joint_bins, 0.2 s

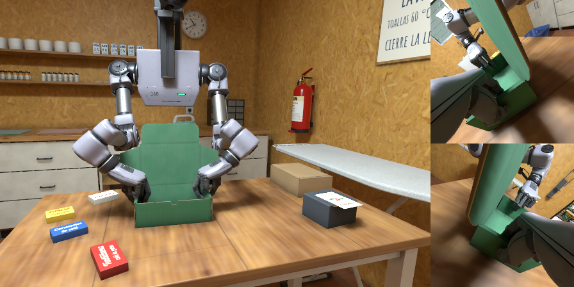R joints 33 -11 73 35 -108 -78, 525 -62 50, -9 8 -99, -12 99 9, 3, tips 13 40 123, 21 58 125, 5 58 125, -12 43 56, -28 40 51. L joints 19 4 96 49 -103 -66, 497 159 53, 2 -12 -99, -13 98 -13, 9, tips 15 -37 122, 22 -61 124, 5 -61 123, -12 -43 56, -28 -40 51. Torso joints 458. Base. Camera 1334 123 380, -98 8 -17, 7 100 2

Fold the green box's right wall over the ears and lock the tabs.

128 128 128 128 128 128 0 128 128 128 128 128 128 128 128 128 128 128 128 128 128 128 132 114 127 93 116 123 0 128 126 128 128 127 129 128 127 128 128 128 128 128 128 128 128 128 128 128
